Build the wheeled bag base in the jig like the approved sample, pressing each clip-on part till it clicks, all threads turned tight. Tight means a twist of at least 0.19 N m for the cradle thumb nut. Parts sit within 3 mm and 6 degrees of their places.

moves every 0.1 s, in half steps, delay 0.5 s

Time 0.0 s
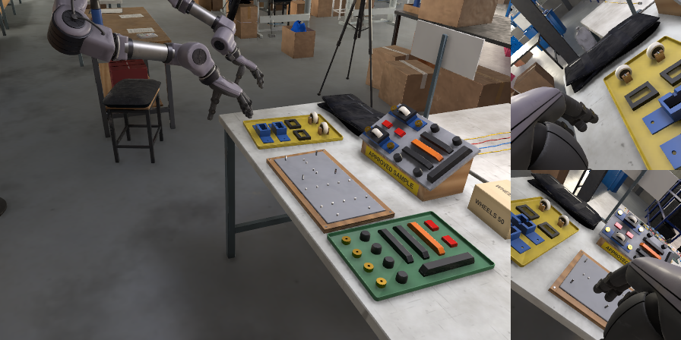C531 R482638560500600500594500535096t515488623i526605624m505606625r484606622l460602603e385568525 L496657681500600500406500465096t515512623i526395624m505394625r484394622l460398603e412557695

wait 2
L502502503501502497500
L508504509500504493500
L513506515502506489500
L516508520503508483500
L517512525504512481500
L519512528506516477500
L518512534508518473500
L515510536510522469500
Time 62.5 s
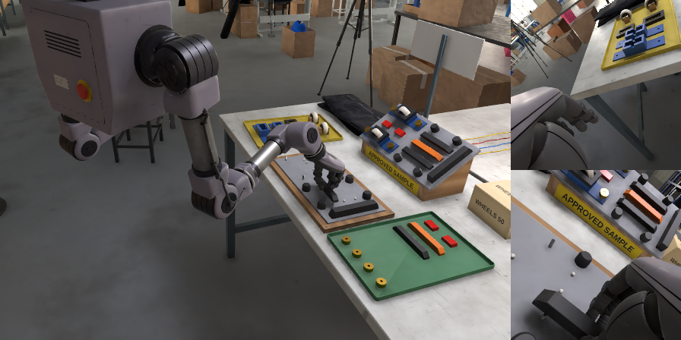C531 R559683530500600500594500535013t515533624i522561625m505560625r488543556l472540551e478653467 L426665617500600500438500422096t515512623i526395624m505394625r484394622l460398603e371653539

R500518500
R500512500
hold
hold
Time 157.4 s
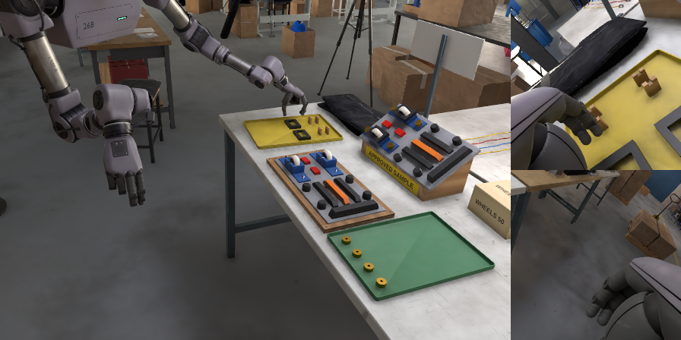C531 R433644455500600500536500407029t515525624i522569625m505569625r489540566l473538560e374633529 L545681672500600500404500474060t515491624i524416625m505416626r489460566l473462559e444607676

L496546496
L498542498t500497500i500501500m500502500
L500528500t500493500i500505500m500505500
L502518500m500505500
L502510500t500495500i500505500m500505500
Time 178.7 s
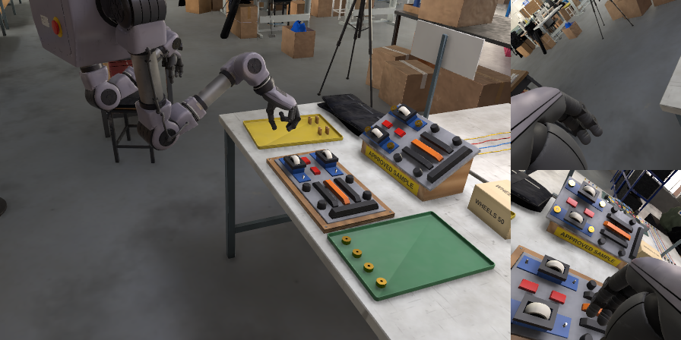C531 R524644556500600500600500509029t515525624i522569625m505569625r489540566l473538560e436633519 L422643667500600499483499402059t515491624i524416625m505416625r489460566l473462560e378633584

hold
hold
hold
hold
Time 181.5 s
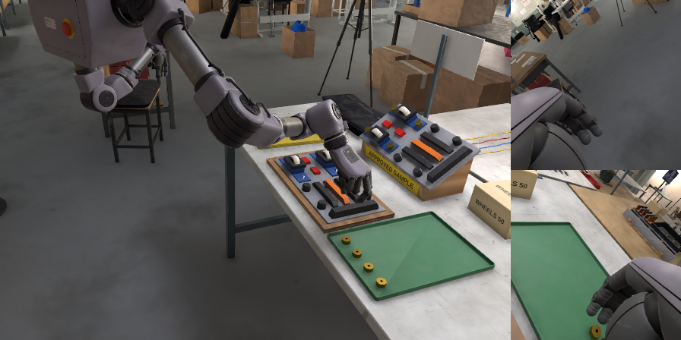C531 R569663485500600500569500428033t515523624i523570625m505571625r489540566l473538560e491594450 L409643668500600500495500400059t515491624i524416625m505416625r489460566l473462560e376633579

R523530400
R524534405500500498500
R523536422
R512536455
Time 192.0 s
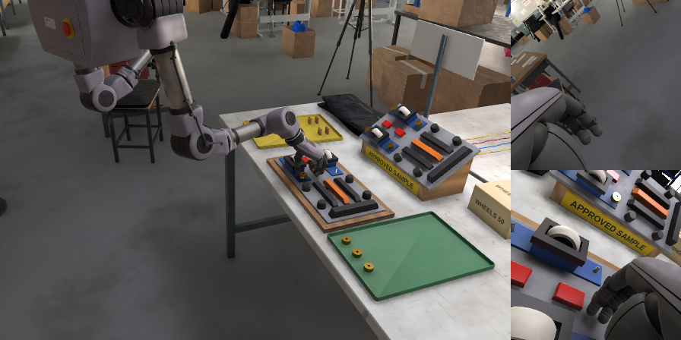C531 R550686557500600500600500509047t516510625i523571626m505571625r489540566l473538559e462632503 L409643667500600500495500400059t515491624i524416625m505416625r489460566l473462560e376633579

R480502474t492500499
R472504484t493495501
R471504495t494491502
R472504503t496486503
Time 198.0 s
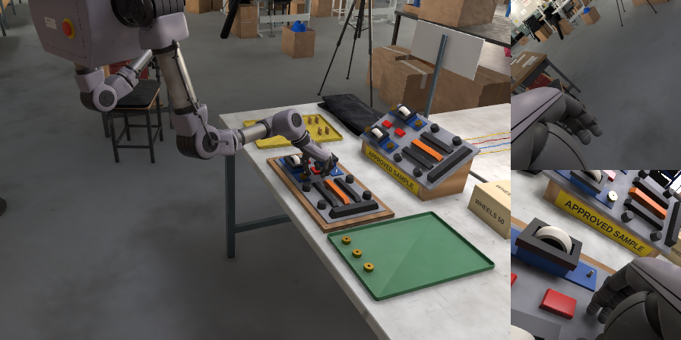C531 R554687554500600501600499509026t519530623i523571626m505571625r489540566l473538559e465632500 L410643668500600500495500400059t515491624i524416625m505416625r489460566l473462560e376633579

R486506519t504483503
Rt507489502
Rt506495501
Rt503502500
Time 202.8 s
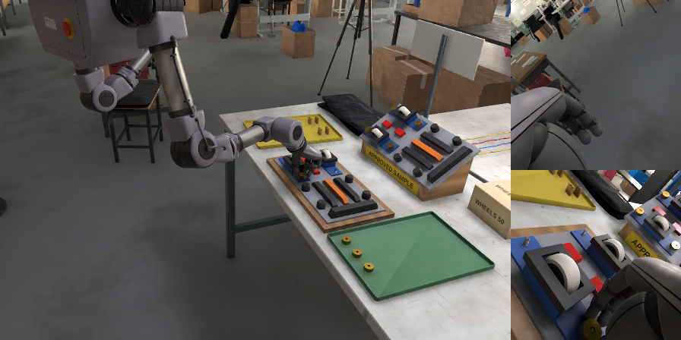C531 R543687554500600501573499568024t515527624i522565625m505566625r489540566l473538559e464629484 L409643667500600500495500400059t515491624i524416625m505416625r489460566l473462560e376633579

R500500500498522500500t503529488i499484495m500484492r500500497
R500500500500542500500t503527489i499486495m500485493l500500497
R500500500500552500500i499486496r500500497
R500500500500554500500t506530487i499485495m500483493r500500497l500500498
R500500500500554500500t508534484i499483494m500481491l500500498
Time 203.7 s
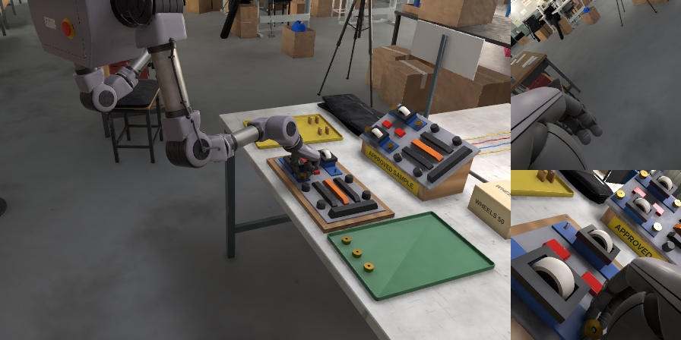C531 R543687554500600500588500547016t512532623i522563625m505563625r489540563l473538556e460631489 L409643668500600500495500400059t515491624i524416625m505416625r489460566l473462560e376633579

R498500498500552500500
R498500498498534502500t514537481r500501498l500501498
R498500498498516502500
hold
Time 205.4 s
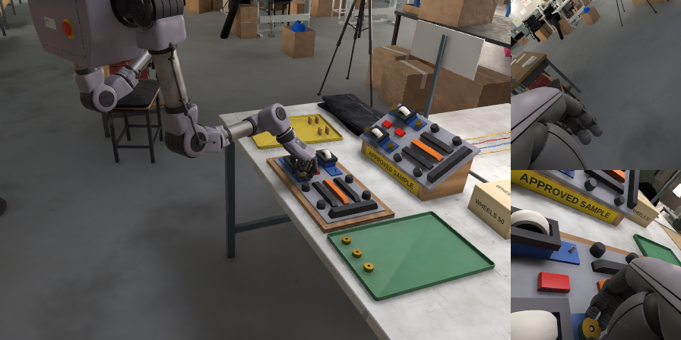C531 R543687553500600500596500471016t512532623i522565625m505562625r488543556l472540551e456633508 L409643667500600500495500400059t515491624i524416625m505416625r489460566l473462560e376633579

R525460419498522502500t502493501i501506500m500506501r500497506l501498505
R530470405500524502500t503494501m500505500r500498508l501498506
R531480399500524500500i500503500l500499505
R531486395498526500500i500499500r500500504l500500504
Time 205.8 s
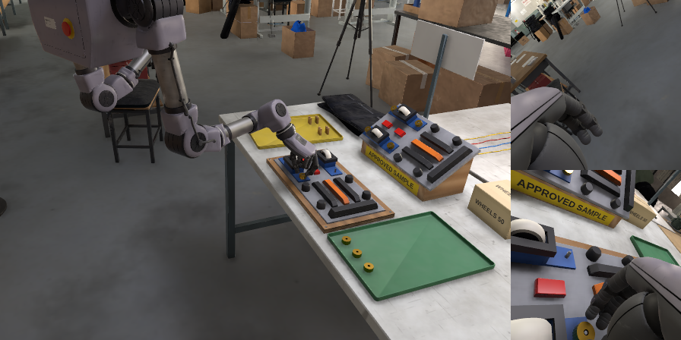C531 R543682553500600501595500470019t512531623i522566625m505563625r488543556l472540551e456633508 L409643668500600500495500400059t515491624i524416625m505416625r489460566l473462560e376633579

R531490399500526500500r500500503
R531492401500524500500
R531492399498524500500
R531494397498526500500
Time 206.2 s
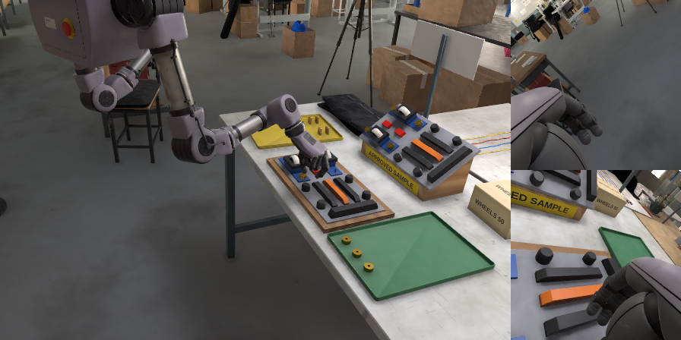C531 R549675535500600501589500454031t514524624i523572625m505569625r489540562l473538556e463631495 L409643668500600499495499400059t515491624i524416625m505416625r489460566l473462560e376633579

R533496397500526500500
R533496397500526500500
R531498399500524500500
R531500399500524500500
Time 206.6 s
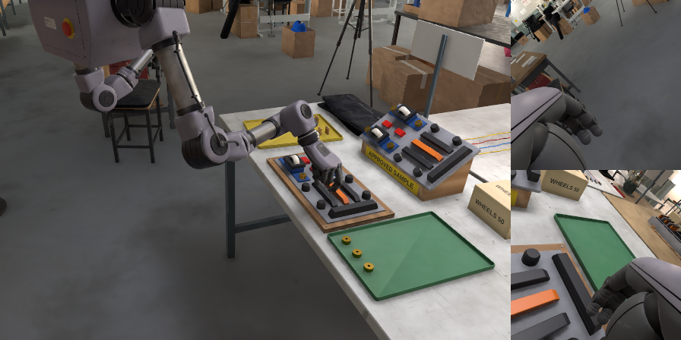C531 R556673513500600500579500438032t515523625i523570625m505570625r489540566l473538559e473623476 L409643667500600499495499400059t515491624i524416625m505416625r489460566l473462560e376633579

R531502397498526500500
R531504397498526500500
R529510399500524500500
R531516399500524500500
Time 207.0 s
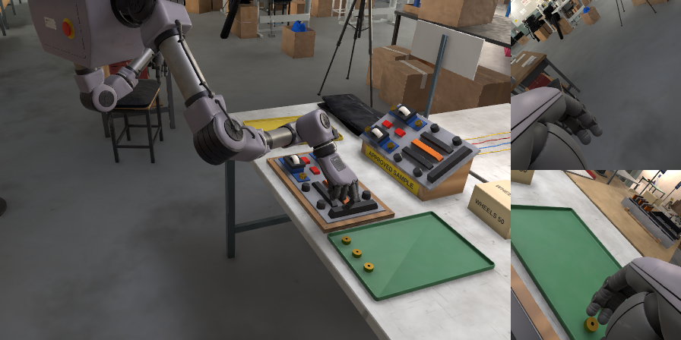C531 R563672491500600501565500424032t515523625i523570625m505570625r489540566l473538559e482610459 L409643667500600499495499400059t515491624i524416625m505416625r489460566l473462560e376633579

R528524413500522500500
R520534434498520500500
R509536465498512500500
R501530492
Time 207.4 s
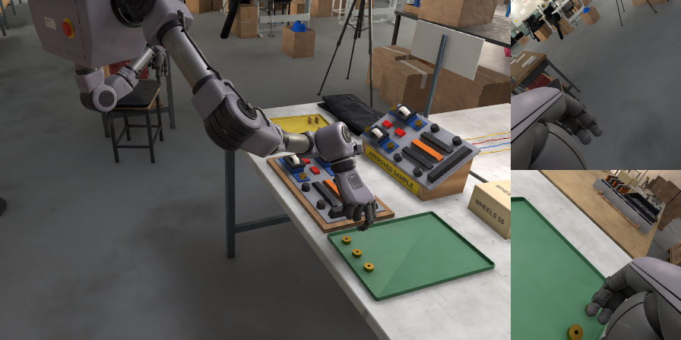C531 R570673468500600500550500413032t515523625i523570625m505570625r489540566l473538559e490596451 L409643667500600500495500400059t515491624i524416625m505416625r489460566l473462560e376633579

R500518502
hold
hold
hold
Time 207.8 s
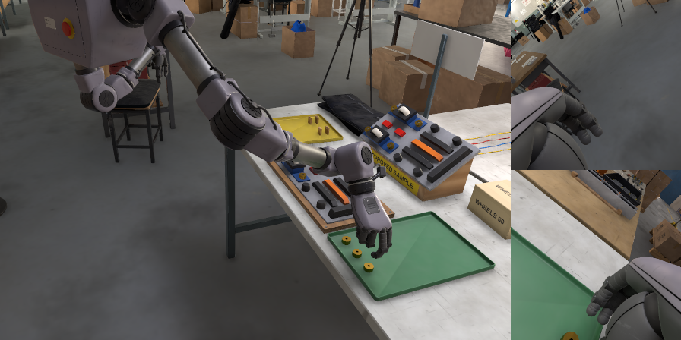C531 R575678451500600501535501406032t515523625i523570625m505570625r489540566l473538559e492597454 L409643667500600500495500400059t515491624i524416625m505416625r489460566l473462560e376633579

R500520500
R502538500
R500544502
R500538502t500502500i500498500m500499500
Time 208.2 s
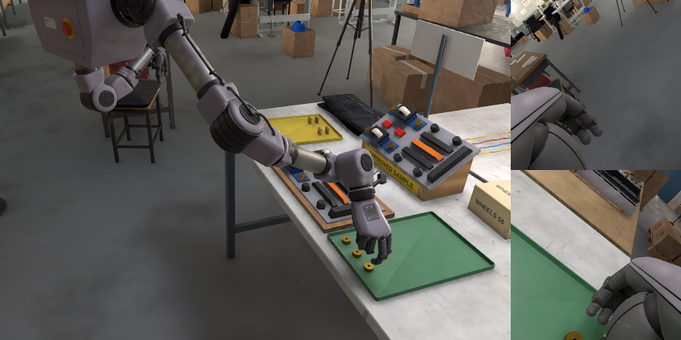C531 R576681451500600500535500406032t515523625i523570625m505570625r489540566l473538559e492601458 L409643667500600500495500400059t515491624i524416625m505416625r489460566l473462560e376633579

R500530500t500506500i500495500m500495500
R500520502
R500508500t500505500i500495500m500495500
R500502500t500505500i500495500m500495500
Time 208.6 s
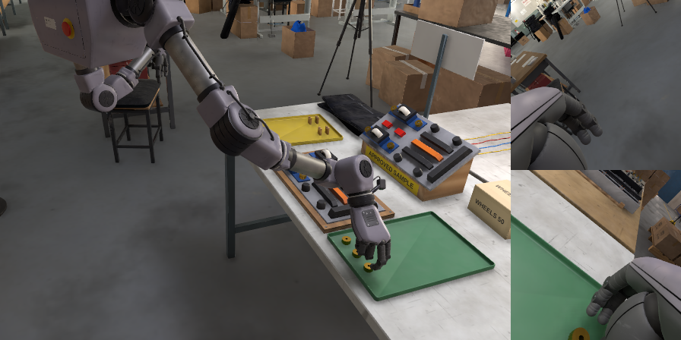C531 R576687451500600500535500406032t515523625i523570625m505570625r489540566l473538559e491605461 L409643667500600500495500400059t515491624i524416625m505416625r489460566l473462560e376633579

Ri500495500m500495500
Rt500501500i500499500m500499500
Rt501508498i500497499m500498499r500500499
Rt502515495i500494498m500495497r500500497l500500497
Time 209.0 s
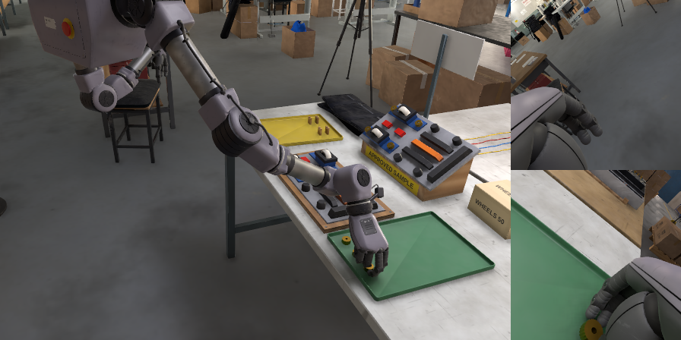C531 R576692451500600500535500406023t515528625i522566625m505566625r489540566l473538559e492609468 L409643667500600500495500400059t515491624i524416625m505416625r489460566l473462560e376633579

R500498500t502519494i499492497m500492496
R500488500t502517494r500500497
R500472502500498500500i499490497m500490497r500500497l500500498
R502456520500486500500t501516495l500500498
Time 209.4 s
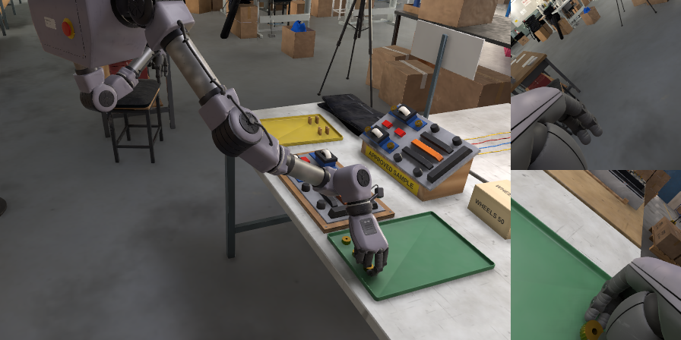C531 R576692451500600500535500406020t515528625i522563626m505564626r489540566l473538559e492610469 L409643667500600500495500400059t515491624i524416625m505416625r489460566l473462560e376633579

R502446546500474500500r500500497l500500498
R498454570500466500500
R497466583502464502500i499492498m500491496r500501497l500501498
R498476591502464502500
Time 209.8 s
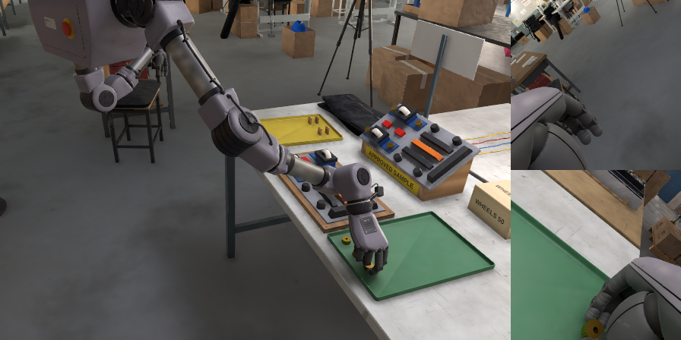C531 R576691451500600500535500406017t515531624i522563625m505564625r489540563l473538556e491609467 L409643668500600500495500400059t515491624i524416625m505416625r489460566l473462560e376633579

R498480593500464500500
R498484593500464500500r500501498l500501498
R498488593502464500500
R500490592502464500500
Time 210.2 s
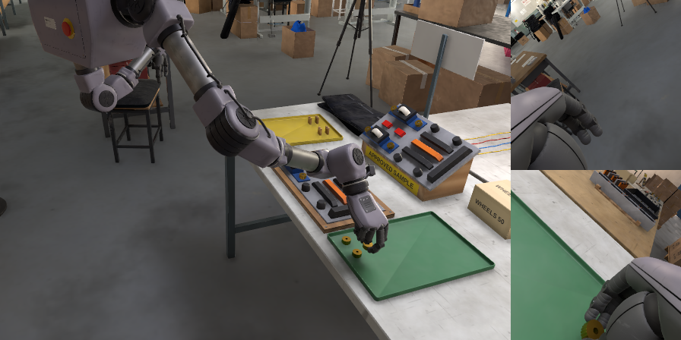C531 R576681462500600499553499415017t515531624i522562625m505563626r489540559l473538554e489603457 L409643667500600500495500400059t515491624i524416625m505416625r489460566l473462560e376633579

R500490592502464500500
R498490593500464500500
R498490593500464500500
R498494591502464500500
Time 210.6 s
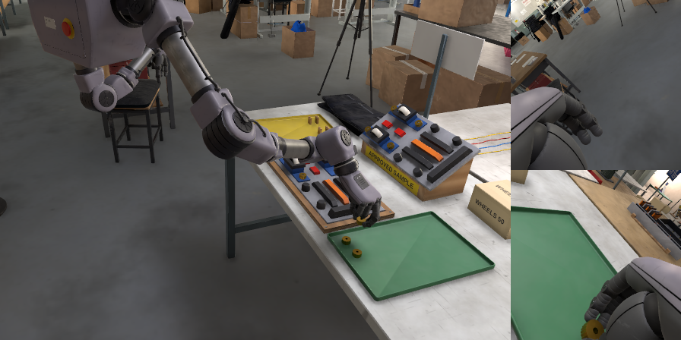C531 R575676482500600499574500433017t515531624i522562626m505563625r488542557l472539552e488605458 L409643667500600500495500400059t515491624i524416625m505416625r489460566l473462560e376633579

R500494592502464500500
R498494593500464500500
R499496595500464500500
R498496593502464500500
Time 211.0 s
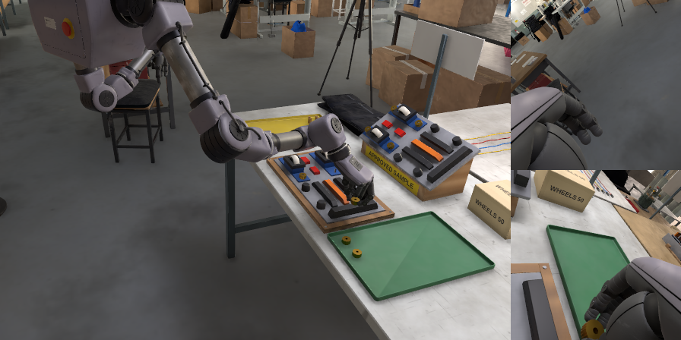C531 R575674502500600500589500455017t515531624i522562626m505563625r488542556l472540551e485612466 L409643667500600500495500400059t515491624i524416625m505416625r489460566l473462560e376633579

R498498593502464500500
R498500593500464500500
R498502591500464500500
R498504593502464500500
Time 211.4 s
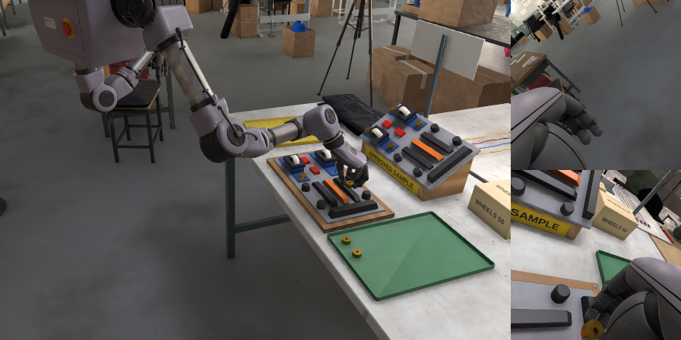C531 R574673522500600500598500481017t515531624i522562626m505563625r488542556l472540551e483619477 L409643667500600500495500400059t515491624i524416625m505416625r489460566l473462560e376633579

R500510590502464498500
R499522580500466498500
R498530564500470500500
R499532538502482500500
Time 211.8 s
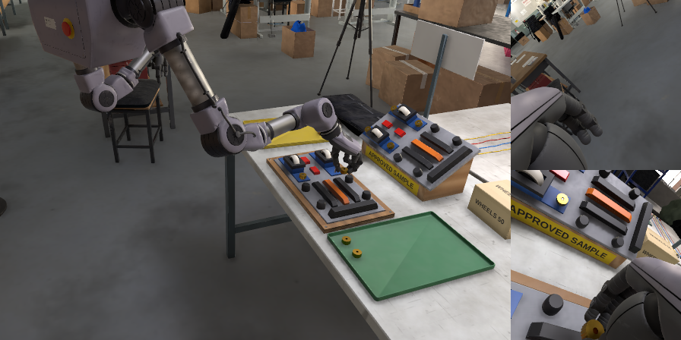C531 R573673542500600500600500508017t515531624i522562626m505563625r488542556l472540551e483624491 L409643667500600500495500400059t515491624i524416625m505416625r489460566l473462560e376633579

R499526512
R498516498500500500500
hold
hold
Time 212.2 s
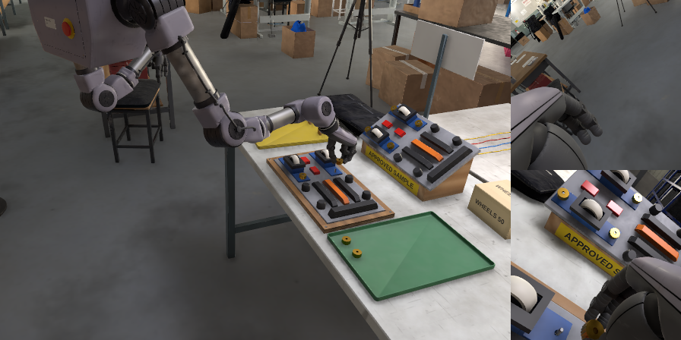C531 R573677561500600500594500533017t515531624i522562626m505563625r488542556l472540551e483625505 L409643668500600500495500400059t515491624i524416625m505416625r489460566l473462560e376633579

hold
R500500500
R498502504500500498500
R497506506497500494500
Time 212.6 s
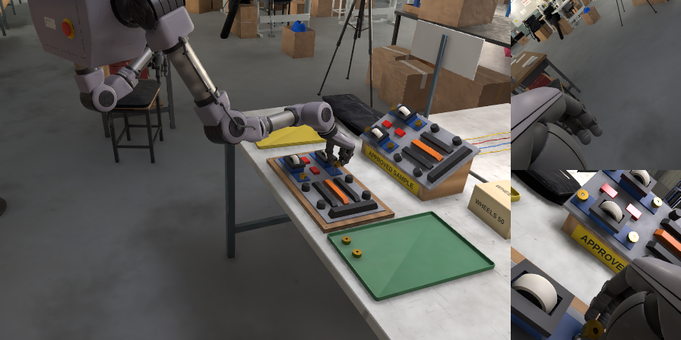C531 R573681564500600500592500538017t515531624i522562626m505563625r488542556l472540551e483625510 L409643667500600500495500400059t515491624i524416625m505416625r489460566l473462560e376633579

R495508507
R496510502498500498500
R500510500
R500512500
R500512500
R500510500
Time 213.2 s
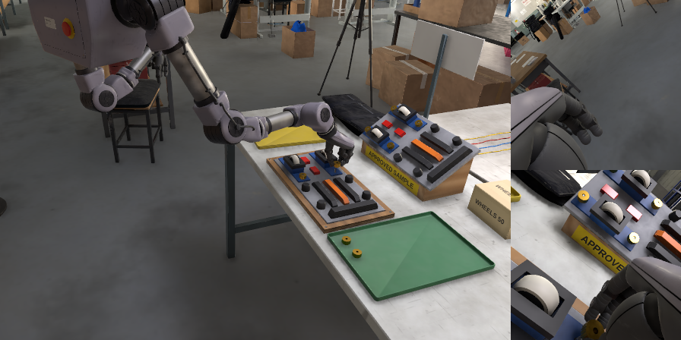C531 R573682565502600499592498538017t515531624i522562626m505563625r488542556l472540551e482626511 L409643667500600500495500400059t515491624i524416625m505416625r489460566l473462560e376633579

R500510500
R500510500
R500512500
hold
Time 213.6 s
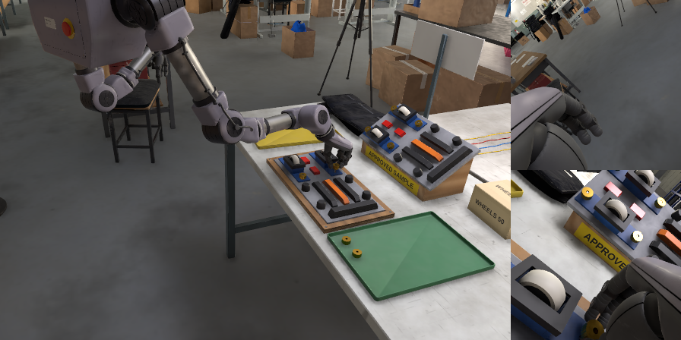C531 R572684565503600498592498538017t515531624i522562626m505563625r488542556l472540551e481626512 L409643667500600500495500400059t515491624i524416625m505416625r489460566l473462560e376633579

R500500500
hold
hold
hold
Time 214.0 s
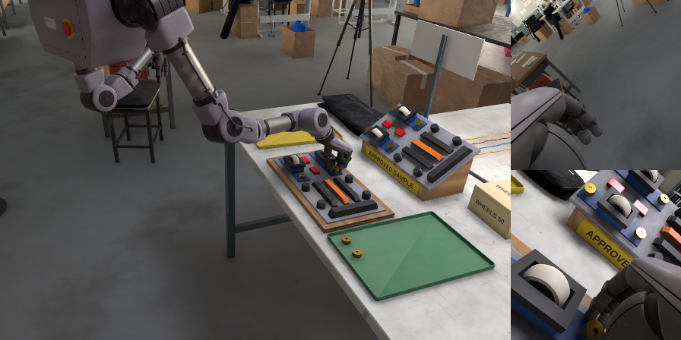C531 R572686565503600498592498538017t515531624i522562626m505563625r488542556l472540551e481626513 L409643667500600500495500400059t515491624i524416625m505416625r489460566l473462560e376633579

hold
R500498500t501514496i499494498m500493498r500501500
Rt501505499i500498499m500497499
R500498500t500499500i500501500m500500499r500499500
R500498500500498500500m500500499r500499500
R500498500500488500500t500499500m500501500
R500500500500476500500i500501500
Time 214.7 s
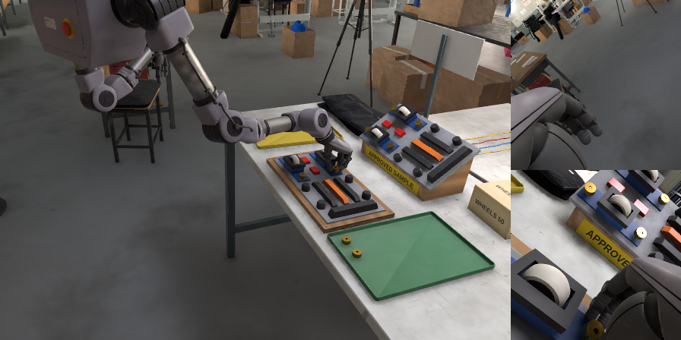C531 R572686565503600498592498538017t515531624i522562625m505563625r488542556l472540551e481626513 L409643667500600500495500400059t515491624i524416625m505416625r489460566l473462560e376633579

R500500500500470500500t500498500i500502500m500503500
R502500500502472500500t500494500i501507500m500507500r500500502l500499502
R510500503502482504500t500492500i501508500r500499505l500499504
R519498506503494506500t500494500m500504500r500500506l500499504
R517496514t500498500r500499506l500499505
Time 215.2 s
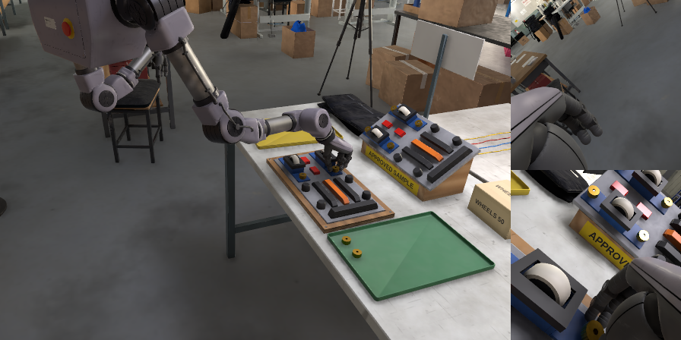C531 R572686565503600498590498544021t515528624i522563626m505565625r488542556l472540551e481626512 L409643667500600500495500400059t515491624i524416625m505416625r489460566l473462560e376633579

R508498521500500502500t500502500r500499505l500499504
R508500525l500499504
R516498527t502508499
R524496520t502510499r500500501
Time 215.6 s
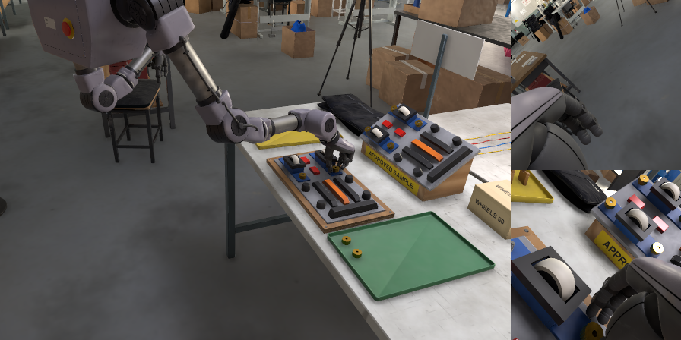C531 R573686565501600500582499558034t515522625i523570626m505571625r488541559l473539554e484624510 L409643667500600500495500400059t515491624i524416625m505416625r489460566l473462560e376633579

R527496512t500514498
R528496497t498515498
R523498486t496511498
R512500477t495506499
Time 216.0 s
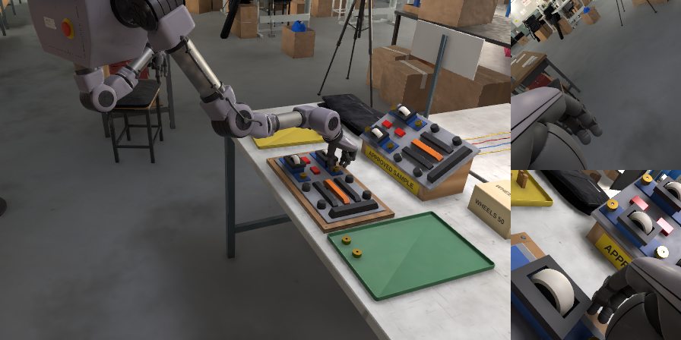C531 R575687569499600500582501558043t514514625i523572626m505571625r489540565l473538559e487622515 L409643667500600500495500400059t515491624i524416625m505416625r489460566l473462560e376633579

R500502476t497501500
R492502475t497497501
R484504475t498494501
R476504480t498490502
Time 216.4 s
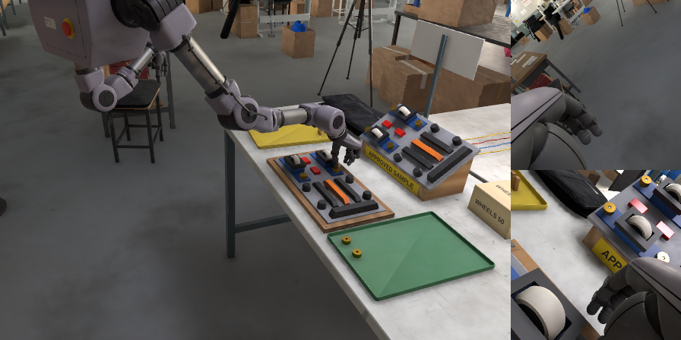C531 R580686571500600500582500558030t518526624i523572626m505571625r489540566l473537559e491619520 L409643668500600500495500400059t515491624i524416625m505416625r489460566l473462560e376633579

R471504489t499486502
R470506501t501483503
R473508513t503481503
R480510522t506484503
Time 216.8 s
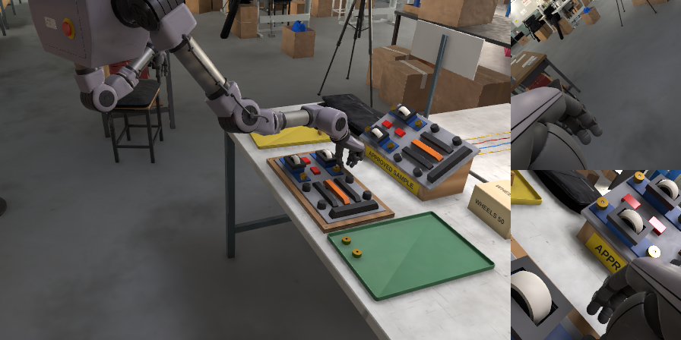C531 R581686567500600500582500558023t515534622i523572626m505571625r489540566l473537559e491620516 L410643668500600500495500400059t515491624i524416625m505416625r489460566l473462560e376633579

R491508529t508490502
R507500528t506497501
R518498520t503501500
R522500516t501505500
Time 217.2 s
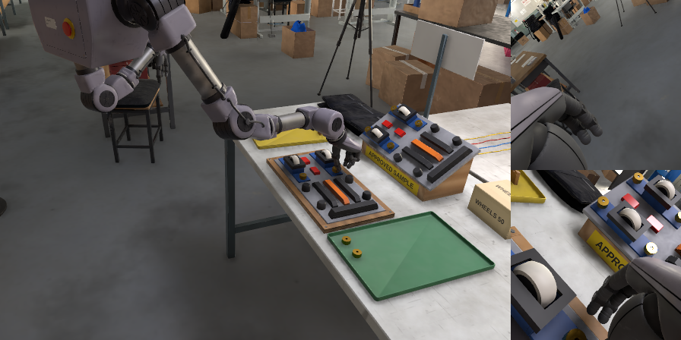C531 R577685564501600500581499558030t509527623i523572626m505571625r489540566l473537559e488622511 L410643667500600499495499400059t515491624i524416625m505416625r489460566l473462560e376633579

R521498510t499509500
R522498500t498512499
R523498488t496514499
R516498476t495513498
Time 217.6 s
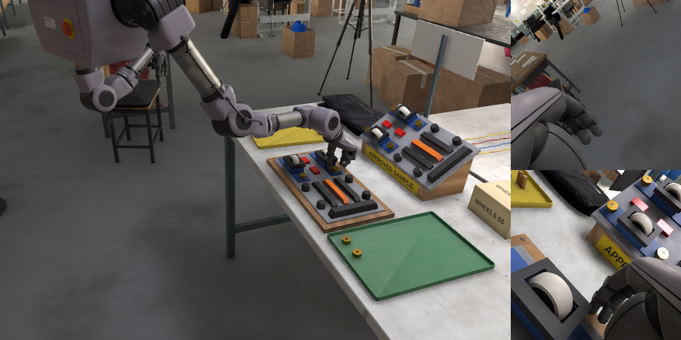C531 R576686570500600500582500558046t517511625i523572626m505571625r489540566l473537559e487622515 L409643667500600500495500400059t515491624i524416625m505416625r489460566l473462560e376633579

R509498469t494512498
R501498464t492506499
R489500465t490498500
R476506474t490493501
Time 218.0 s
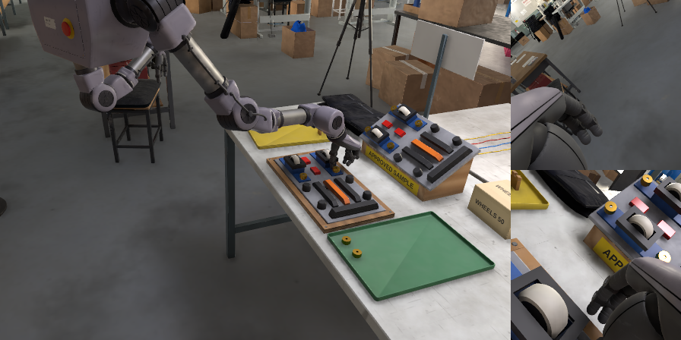C531 R579687572499600501582500558042t521514625i523572626m505571625r489540566l473537559e491619520 L409643668500600500495500400059t515491624i524416625m505416625r489460566l473462560e376633579

R470506485t492487502
R472506497t496482504
R474508506t499480504
R479510510t502482503
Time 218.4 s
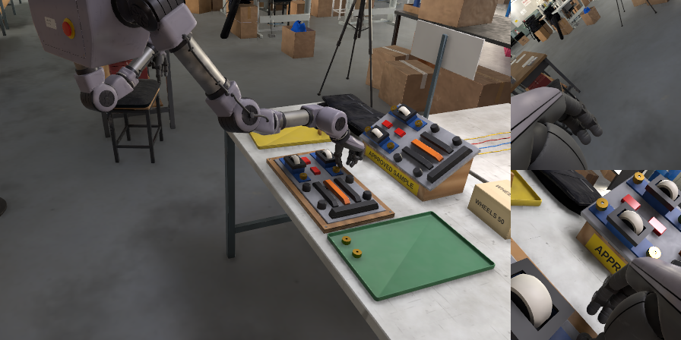C531 R581685567501600501582499557023t519534622i523572626m505571625r489540566l473537559e491620516 L410643668500600500495500400059t515491624i524416625m505416625r489460566l473462560e376633579

Rt505486502
Rt508494501
Rt505503500
Rt504507500
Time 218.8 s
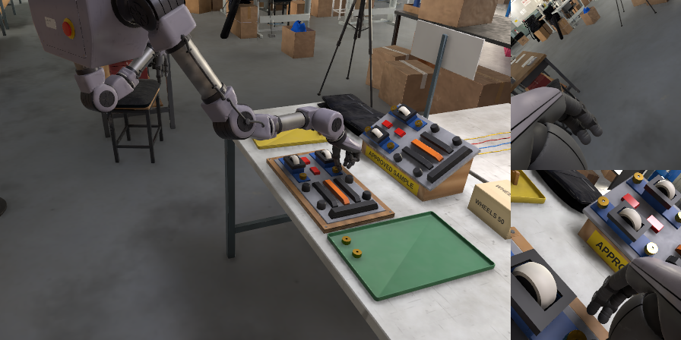C531 R577685565501600500582499558027t507530622i523572626m505571625r489540566l473537559e488622511 L410643667500600500495500400059t515491624i524416625m505416625r489460566l473462560e376633579

Rt502508500
R500500504
R501500514t501505500
R506500524t501506499
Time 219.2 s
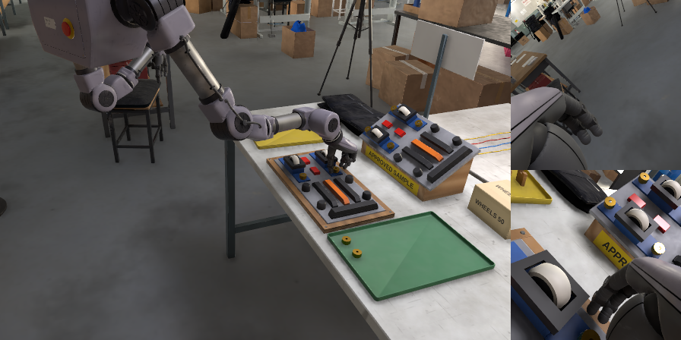C531 R575686566500600500582500558043t512514625i523572626m505571625r489540566l473537559e487623512 L409643667500600500495500400059t515491624i524416625m505416625r489460566l473462560e376633579

R512500527t501507499
R520498522t502509499
R525498514t501512498
R528496503t499514498
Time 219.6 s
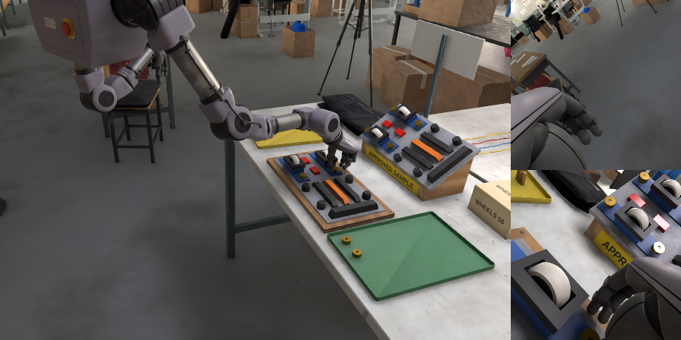C531 R575687566500600500582500558039t514518625i523572626m505571625r489540566l473537559e487623512 L409643667500600500495500400059t515491624i524416625m505416625r489460566l473462560e376633579

R527496492t496514498
R518498480
R508500475t495503499
R495502472t496498500
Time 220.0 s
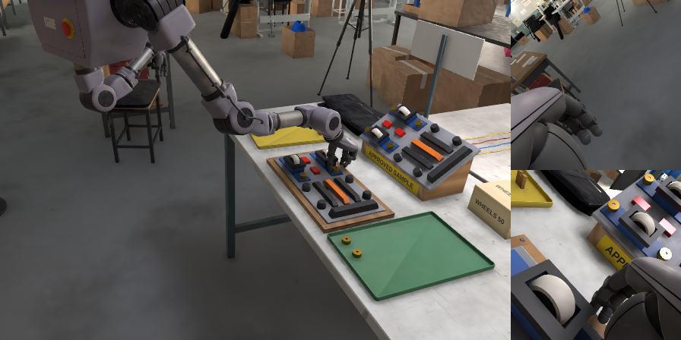C531 R576687571499600500582501558042t518515625i523572626m505571625r489540566l473537559e488621517 L409643667500600500495500400059t515491624i524416625m505416625r489460566l473462560e376633579

R488504473t497494501
R480504478t498491502
R474504484t499488503
R472506497t500485503
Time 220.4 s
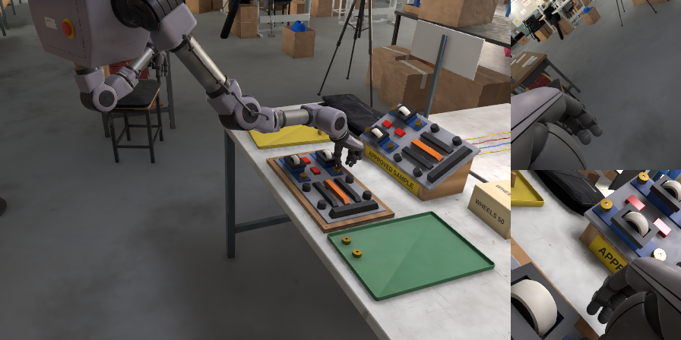C531 R581686569500600500582500558025t516532623i523572626m505571625r489540566l473537559e492619519 L410643668500600500495500400059t515491624i524416625m505416625r489460566l473462560e376633579

R473506509t502484503
R480506520t505487502
R494500525t505493501
R504498524t503500500
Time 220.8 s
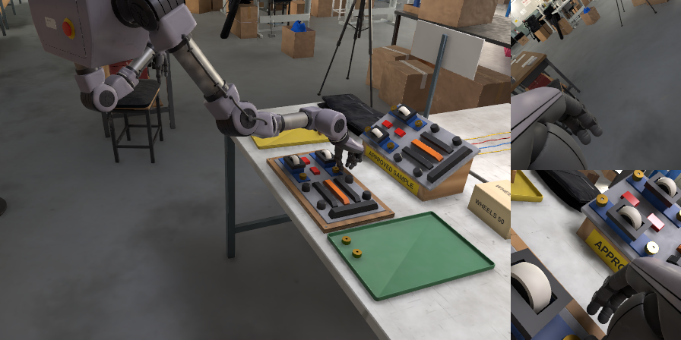C531 R579686564501600500582499558023t512534622i523572626m505571625r489540566l473537559e490621513 L410643667500600500495500400059t515491624i524416625m505416625r489460566l473462560e376633579

R512500523t502503500
R518500520t501507499
R524498516t501510499
R527496506t499513499
